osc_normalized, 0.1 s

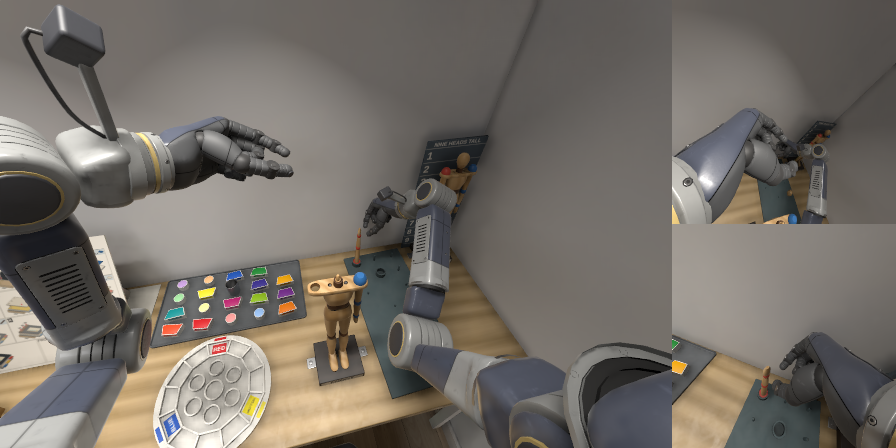R 626 -227 966, 0 42 -91, 100 0 0, 8, tips 15 31 124, 16 64 125, 7 43 74, -10 40 65, -21 39 59. L 437 -13 1321, 0 -91 -42, -100 0 0, 20, tips 15 -22 124, 15 -71 126, 7 -43 74, -10 -40 66, -21 -39 60. Base. Camera 115 -18 1497, 71 -16 -69, -21 -98 0

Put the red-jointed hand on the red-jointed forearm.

[-0.001, 0.031, -0.071, 0.000, 0.000, 0.000, 0.73, 0.000, 0.000, 0.000, 0.000, 0.000, 0.000, 0.000, 0.000, 0.000, 0.000, 0.000, 0.000, 0.000, 0.000, 0.000, 0.000, 0.000, 0.000, 0.000, 0.000, 0.000, 0.59, 0.000, 0.000, 0.000, 0.000, 0.000, 0.000, 0.000, 0.000, 0.000, 0.000, 0.000, 0.000, 0.000, 0.000, 0.000, 0.000, 0.000, 0.000]
